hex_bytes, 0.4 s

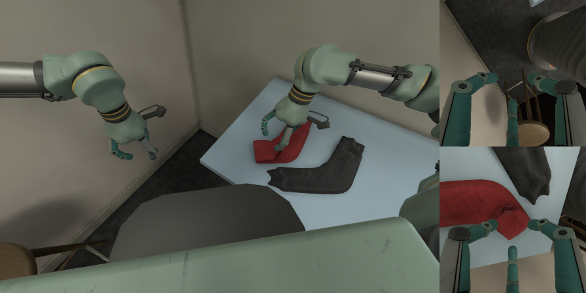R 185 459 338, -15 98 -14, -91 -19 -36, 59, tips 0 -37 147, 32 19 146, -32 18 146. L -227 433 276, -1 100 0, 86 0 -52, 60, tips 0 38 147, 33 -19 147, -33 -19 147. Base. Head -8 56. Camera 1364, 0 83 56, 100 0 0

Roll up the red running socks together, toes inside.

7988C97B5A5F95F5D795B8008008008008008008008008007FD7FD800800800800941800800800800800800800800800800800800800800
